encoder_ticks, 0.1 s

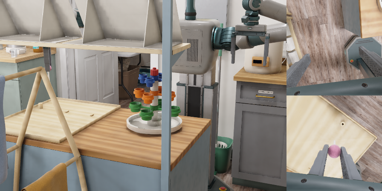R joints 122 63 -119 77 -77 93 74, 602 -579 230, 0 0 -100, -89 -45 0, 31. L joints 123 72 -94 122 -66 108 -127, 427 399 304, 0 0 -100, 0 -100 0, 128. Torso joints 725. Base. Camera 2226 708 618, -88 -41 -26, -42 91 0
3441,2770,691,2929,1177,3106,2891,31,3447,2863,983,3430,1296,3273,607,128,725,0,0,2048

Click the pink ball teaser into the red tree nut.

3471,2739,719,2990,1202,3143,2951,21,3447,2864,983,3431,1296,3273,607,128,725,0,0,2048
